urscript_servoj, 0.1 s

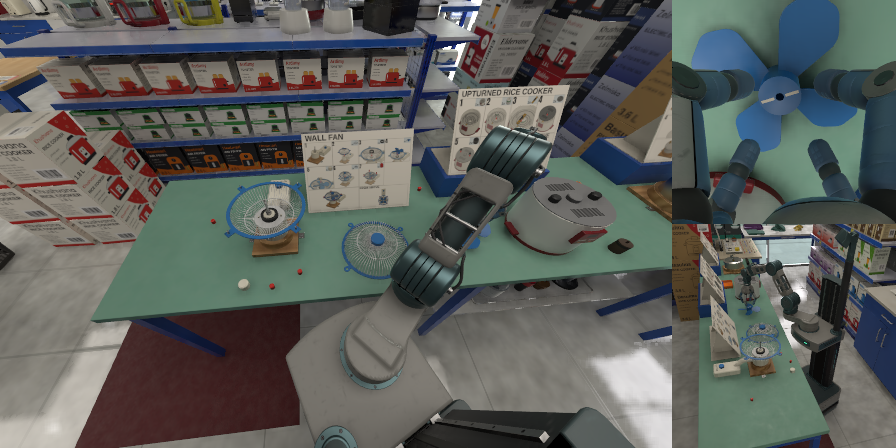R joints 69 4 28 90 0 62 -21, 246 -559 945, 0 0 -100, 62 -78 0, 72, tips 0 -45 157, 46 0 157, 0 46 157, -46 0 157. Torso joints 584. Base. Head -28 51. Camera 7 127 1550, 56 -30 -78, -47 -88 0
servoj([1.2023, 0.0646, 0.4854, 1.5776, 0.0034, 1.0813, -0.3700])
rq_move(141)
set_thumb([0.000, -0.045, 0.157])
set_index([0.046, 0.000, 0.157])
set_middle([0.000, 0.046, 0.157])
set_ring([-0.046, 0.000, 0.157])
set_torso([0.584])
set_base([0.000, 0.000, 0.0000])
set_head([-0.4898, 0.8889])

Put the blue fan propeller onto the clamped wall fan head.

servoj([1.2006, 0.0729, 0.5007, 1.6198, 0.0029, 1.0237, -0.3588])
rq_move(154)
set_thumb([0.000, -0.040, 0.157])
set_index([0.041, 0.000, 0.157])
set_middle([0.000, 0.041, 0.157])
set_ring([-0.041, 0.000, 0.157])
set_base([0.000, 0.000, 0.0003])
set_head([-0.4876, 0.8887])
